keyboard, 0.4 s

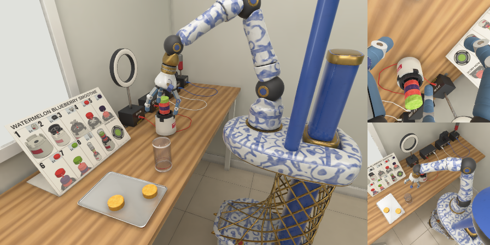R -107 358 822, -26 96 -3, -93 -25 28, 118, tips 0 -67 147, 58 34 147, -58 33 147. Base. Camera 585, -1 47 88, 100 3 0

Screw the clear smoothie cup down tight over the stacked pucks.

> d2 f31 s90 i5 q17 l10
